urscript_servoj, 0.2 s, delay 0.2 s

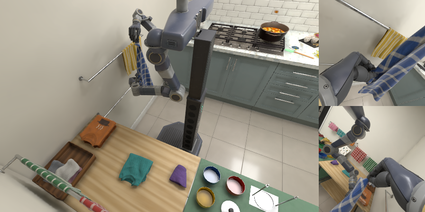R joints 16 46 -19 90 104 -111 -49, 382 -41 1343, -22 53 -82, -30 76 58, 0, tips 11 43 124, 21 47 124, 3 51 127, -13 47 122, -28 49 109. L joints 14 -18 -5 96 72 -56 -18, 382 37 1049, 1 -90 -43, -100 -1 0, 0, tips 14 -39 125, 22 -52 126, 3 -50 126, -13 -47 122, -28 -49 110. Torso joints 828. Base. Camera -296 891 1899, 33 -57 -75, -89 -44 -6
servoj([0.2841, 0.8058, -0.3265, 1.5792, 1.8065, -1.9343, -0.8578]) # right
rq_move(255) # right
set_thumb([0.011, 0.043, 0.124]) # right
set_index([0.021, 0.047, 0.124]) # right
set_middle([0.003, 0.051, 0.127]) # right
set_ring([-0.013, 0.047, 0.122]) # right
set_little([-0.028, 0.049, 0.109]) # right
servoj([0.2461, -0.3190, -0.0955, 1.6726, 1.2629, -0.9774, -0.3073]) # left
rq_move(255) # left
set_thumb([0.014, -0.039, 0.125]) # left
set_index([0.022, -0.052, 0.126]) # left
set_middle([0.003, -0.050, 0.126]) # left
set_ring([-0.013, -0.047, 0.122]) # left
set_little([-0.028, -0.049, 0.110]) # left
set_torso([0.828])
set_base([0.000, 0.000, 0.0000])

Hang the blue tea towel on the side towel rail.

set_thumb([0.019, 0.071, 0.111]) # right
set_index([0.019, 0.032, 0.118]) # right
set_middle([0.005, 0.041, 0.121]) # right
set_ring([-0.013, 0.048, 0.122]) # right
servoj([0.2602, -0.3038, -0.0470, 1.6862, 1.2611, -1.0445, -0.2971]) # left
set_thumb([0.019, -0.071, 0.110]) # left
set_index([0.019, -0.032, 0.117]) # left
set_middle([0.005, -0.040, 0.121]) # left
set_ring([-0.013, -0.046, 0.122]) # left
set_little([-0.028, -0.050, 0.109]) # left
